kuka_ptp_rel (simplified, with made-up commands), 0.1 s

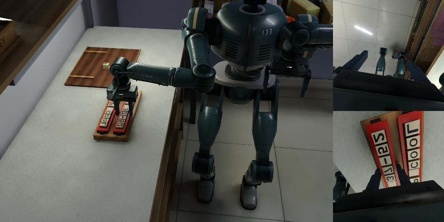R joints 83 -18 86 110 97 94 -95, 360 -453 868, 1 0 -100, 5 -100 0, 43. L joints 122 35 -96 104 -61 96 -111, 398 122 1069, 0 0 -100, 0 -100 0, 110. Torso joints 319. Base. Camera 1467 -58 1790, -77 -16 -62, -19 98 -1

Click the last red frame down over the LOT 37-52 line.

R: PTP_REL {A1 -0.50, A2 0.07, A3 0.51, A4 -0.27, A5 0.65, A6 -0.45, A7 0.15}
R: GRIP(29.7)
L: PTP_REL {A1 -0.03, A2 -0.17, A3 -0.02, A4 -0.18, A5 0.00, A6 0.03, A7 -0.02}
